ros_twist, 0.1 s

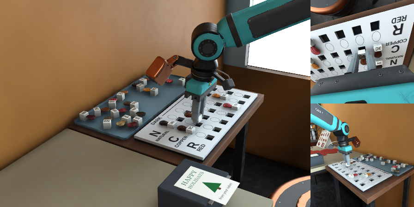R 512 34 49, 10 -4 -99, 33 94 0, 21. Base. Camera 408 996 589, 21 -86 -46, -98 -22 -3

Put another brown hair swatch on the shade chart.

twist: {linear: {x: 0.003, y: 0.003, z: -0.006}, angular: {x: 0.00, y: 0.00, z: 0.00}}
gripper: {position: 0.011}
cmd_vel: {linear: {x: 0.000, y: 0.000}, angular: {z: 0.00}}
